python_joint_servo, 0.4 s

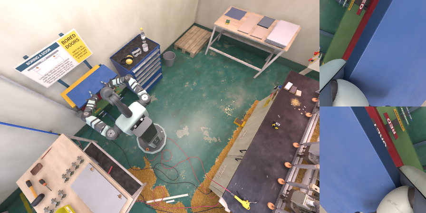R joints 98 18 62 71 23 28 127, 751 -91 251, 97 17 15, 15 1 -99, 38, tips 13 14 104, 18 64 105, 3 65 105, -11 65 102. L joints 102 14 55 69 24 26 135, 754 86 249, 98 -16 14, -14 -2 99, 38, tips 13 -13 104, 17 -64 105, 3 -64 105, -11 -65 102. Torso joints 821. Base. Camera -423 40 1390, 31 -26 -91, -77 -64 -8
right.servo_j([1.712, 0.318, 1.091, 1.236, 0.400, 0.489, 2.221])
right.gripper.move(0.038)
right.move_thumb(0.013, 0.014, 0.104)
right.move_index(0.018, 0.064, 0.105)
right.move_middle(0.003, 0.065, 0.105)
right.move_ring(-0.011, 0.065, 0.102)
left.servo_j([1.772, 0.238, 0.960, 1.199, 0.411, 0.448, 2.350])
left.gripper.move(0.038)
left.move_thumb(0.013, -0.013, 0.104)
left.move_index(0.017, -0.064, 0.105)
left.move_middle(0.003, -0.064, 0.105)
left.move_ring(-0.011, -0.065, 0.102)
torso.move(0.821)
base.move(0.000, 0.000, 0.000)

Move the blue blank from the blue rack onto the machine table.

right.servo_j([1.709, 0.321, 1.087, 1.238, 0.389, 0.493, 2.219])
right.move_thumb(0.013, 0.013, 0.105)
right.move_index(0.018, 0.065, 0.106)
right.move_middle(0.003, 0.064, 0.106)
left.servo_j([1.766, 0.233, 0.957, 1.188, 0.401, 0.449, 2.345])
left.gripper.move(0.037)
left.move_thumb(0.013, -0.014, 0.104)
